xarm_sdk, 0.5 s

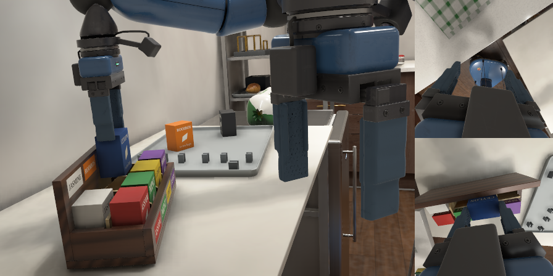R 656 -287 155, 0 -1 -100, -44 -90 1, 61. L 562 156 165, 0 0 -100, 0 -100 0, 94. Base. Camera 787 418 287, -39 -89 -23, -90 42 -8
right.set_servo_cartesian([655.7, -286.7, 155.0, 179.4, -0.1, -26.0])
right.set_gripper_position(547)
left.set_servo_cartesian([562.1, 156.2, 164.7, 180.0, 0.0, 0.0])
left.set_gripper_position(850)
base.move(0.0, 0.0, 0.0)

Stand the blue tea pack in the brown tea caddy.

right.set_servo_cartesian([655.2, -287.3, 106.1, 179.4, -0.1, -26.0])
right.set_gripper_position(529)
left.set_servo_cartesian([562.0, 155.9, 164.8, 180.0, 0.0, 0.0])
base.move(-0.1, 0.1, 0.0)
